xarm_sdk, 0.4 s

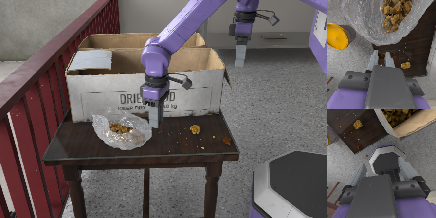R 358 29 719, 0 0 -100, 0 -100 0, 94. L 581 268 577, 2 1 -100, -8 -100 -1, 21. Camera 338 1041 1027, 24 -86 -45, -96 -27 -1
right.set_servo_cartesian([357.8, 28.7, 718.6, 180.0, 0.0, 0.0])
right.set_gripper_position(850)
left.set_servo_cartesian([580.8, 267.5, 576.5, -179.6, -1.4, -4.7])
left.set_gripper_position(191)

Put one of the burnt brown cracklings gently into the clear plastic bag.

right.set_servo_cartesian([357.9, 28.8, 718.6, 180.0, 0.0, 0.0])
left.set_servo_cartesian([635.0, 283.5, 604.4, -178.7, -1.8, -23.9])
left.set_gripper_position(172)
